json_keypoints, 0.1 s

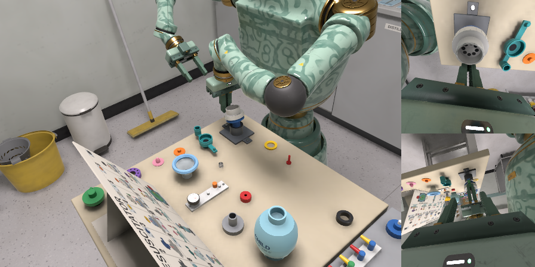R 334 -155 144, 0 84 -54, -100 0 1, 54. L 331 -5 80, -1 -5 -100, 99 -15 0, 6. Base. Camera 882 707 712, -41 -66 -63, -80 59 -10
{"right": {"points": [334.2, -256.0, 208.7, 371.3, -154.9, 144.1, 297.0, -154.7, 144.5]}, "left": {"points": [332.3, 0.3, 200.1, 344.6, -7.3, 80.2, 318.4, -3.3, 80.2]}, "base": [0.0, 0.0, 0.000]}

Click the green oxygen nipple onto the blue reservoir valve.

{"right": {"points": [334.3, -254.8, 209.2, 371.4, -153.8, 144.5, 297.2, -153.6, 144.9]}, "left": {"points": [331.8, 1.1, 199.7, 343.1, -6.3, 79.8, 318.7, -2.6, 79.8]}, "base": [0.0, 0.3, 0.001]}
